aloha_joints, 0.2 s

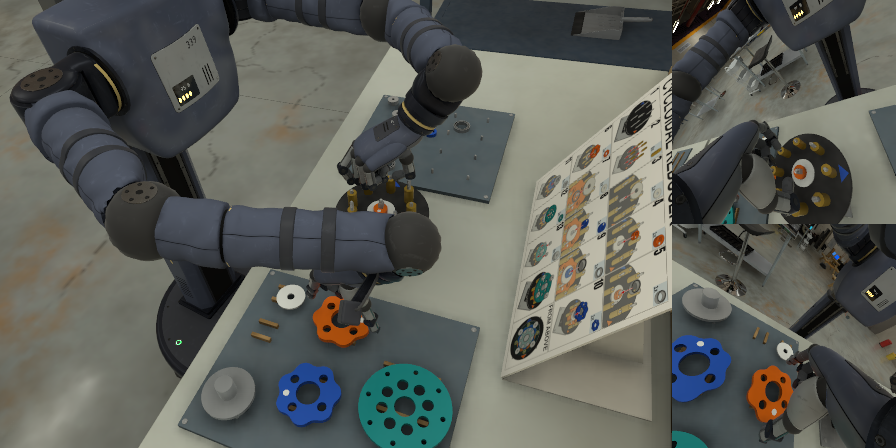R joints 91 24 -98 52 116 -115 -145, 556 -221 47, 0 0 -100, -100 6 0, 68, tips 16 -10 123, 15 104 124, 6 43 74, -10 40 66, -22 39 59. L joints 88 6 -76 56 118 -101 -88, 521 -29 125, 0 0 -100, 82 58 0, 27, tips 16 -18 107, 16 -76 108, 6 -44 73, -10 -41 63, -22 -40 57. Torso joints 641. Base. Camera 830 -571 707, -41 55 -73, 85 51 -9
[1.535, 0.104, -1.318, 0.985, 2.061, -1.770, -1.533, 0.28, 0.016, -0.018, 0.107, 0.016, -0.076, 0.108, 0.006, -0.044, 0.073, -0.010, -0.041, 0.063, -0.022, -0.040, 0.057, 1.580, 0.412, -1.716, 0.910, 2.019, -2.013, -2.528, 0.71, 0.016, -0.010, 0.123, 0.015, 0.104, 0.124, 0.006, 0.043, 0.074, -0.010, 0.040, 0.066, -0.022, 0.039, 0.059, 0.641, 0.000, 0.000, 0.000]

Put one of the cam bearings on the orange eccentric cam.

[1.529, 0.227, -1.287, 1.161, 2.068, -1.685, -1.341, 0.29, 0.016, -0.017, 0.107, 0.016, -0.077, 0.108, 0.006, -0.044, 0.073, -0.010, -0.041, 0.064, -0.022, -0.040, 0.058, 1.581, 0.411, -1.716, 0.910, 2.019, -2.013, -2.527, 0.71, 0.016, -0.010, 0.123, 0.015, 0.104, 0.124, 0.006, 0.044, 0.073, -0.010, 0.040, 0.066, -0.021, 0.039, 0.060, 0.641, 0.000, 0.000, 0.000]
